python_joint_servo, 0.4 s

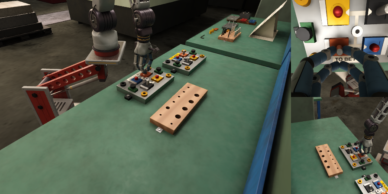R joints 46 17 138 0 25 80, 529 -254 64, 0 0 -100, -59 -80 0, 11, tips 18 -13 146, 18 14 147, -18 6 144, -18 -6 144. Torso joints 414. Base. Camera 553 -1070 503, -1 79 -61, 100 3 2
arm.servo_j([0.798, 0.290, 2.415, 0.008, 0.434, 1.402])
arm.gripper.move(0.011)
arm.move_thumb(0.018, -0.013, 0.146)
arm.move_index(0.018, 0.014, 0.147)
arm.move_middle(-0.018, 0.006, 0.144)
arm.move_ring(-0.018, -0.006, 0.144)
torso.move(0.414)
base.move(0.000, 0.000, 0.000)

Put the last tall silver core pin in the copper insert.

arm.servo_j([0.798, 0.235, 2.399, 0.007, 0.505, 1.395])
arm.gripper.move(0.017)
arm.move_thumb(0.018, -0.017, 0.146)
arm.move_index(0.018, 0.018, 0.146)
arm.move_middle(-0.018, 0.011, 0.144)
arm.move_ring(-0.018, -0.011, 0.144)
